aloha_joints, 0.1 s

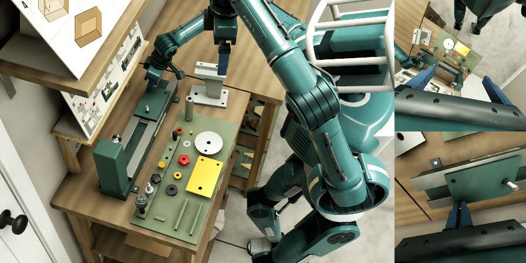R joints 89 59 -105 91 76 -65 57, 539 -364 102, 27 -9 -96, 34 94 1, 6. L joints 153 -5 -111 54 155 -109 58, 349 -48 563, 0 0 -100, 0 100 0, 110. Torso joints 451. Base. Camera 456 743 1324, -5 -59 -80, -100 3 4
[2.671, -0.087, -1.946, 0.948, 2.713, -1.900, 1.016, 1.00, 1.560, 1.021, -1.825, 1.581, 1.321, -1.136, 0.990, 0.06, 0.451, 0.000, 0.000, 0.000]

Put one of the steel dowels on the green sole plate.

[2.671, -0.088, -1.946, 0.948, 2.713, -1.901, 1.016, 1.00, 1.548, 1.017, -1.831, 1.578, 1.311, -1.130, 0.995, 0.00, 0.451, 0.000, 0.000, 0.000]
